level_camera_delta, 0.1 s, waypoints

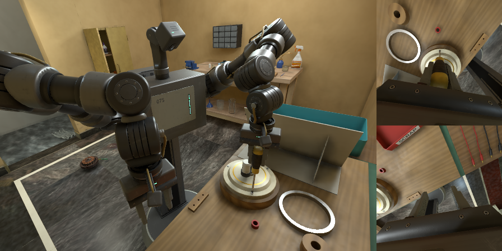R -105 386 288, 0 100 0, -83 0 -56, 56. L 196 402 467, 1 100 0, -90 1 43, 29. Base. Camera 634, -3 48 88, 100 7 0

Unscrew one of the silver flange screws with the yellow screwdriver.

R501501500 L500504500499437500471 B500500500
